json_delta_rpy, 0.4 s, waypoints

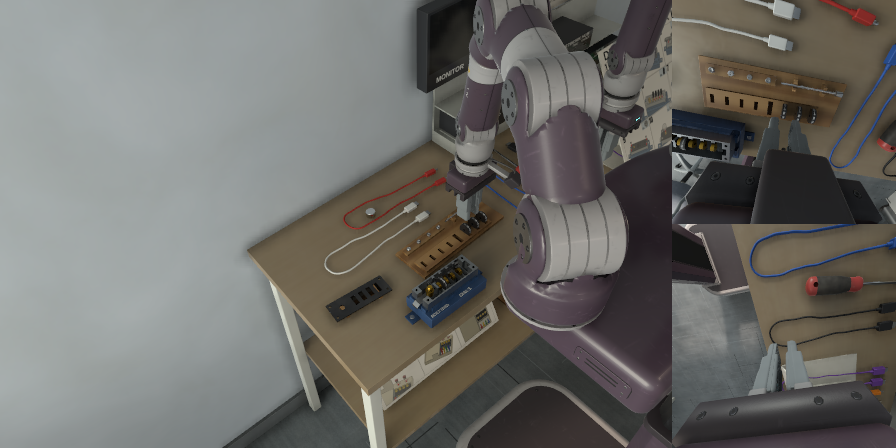R 298 -318 123, -1 1 -100, 100 0 -1, 12. L 390 -16 83, 1 0 -100, 5 -100 0, 17. Base. Camera -156 618 940, 60 -34 -73, -59 -80 -11

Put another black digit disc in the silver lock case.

{"right": {"position": {"x": -0.1, "y": -0.3, "z": -0.1}}, "left": {"position": {"x": 0.1, "y": -0.5, "z": -39.9}, "rotation": {"roll": -0.1, "pitch": -0.1, "yaw": -0.1}}}
